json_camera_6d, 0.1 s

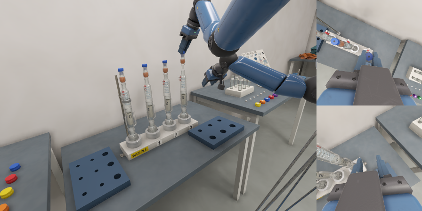R 287 -129 882, -10 32 94, 97 -16 16, 42. L 131 -298 827, -29 69 66, 68 -34 65, 21. Camera 533, -9 -92 -39
{"right": {"position": [0.287, -0.129, 0.882], "rotation": [-0.204, -0.935, 0.292, 0.974, -0.164, 0.155], "gripper": 0.042}, "left": {"position": [0.131, -0.298, 0.827], "rotation": [-0.678, -0.634, 0.372, 0.678, -0.343, 0.650], "gripper": 0.021}}

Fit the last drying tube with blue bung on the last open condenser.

{"right": {"position": [0.287, -0.129, 0.881], "rotation": [-0.204, -0.935, 0.291, 0.974, -0.164, 0.155], "gripper": 0.042}, "left": {"position": [0.131, -0.291, 0.830], "rotation": [-0.678, -0.634, 0.372, 0.678, -0.343, 0.651], "gripper": 0.012}}
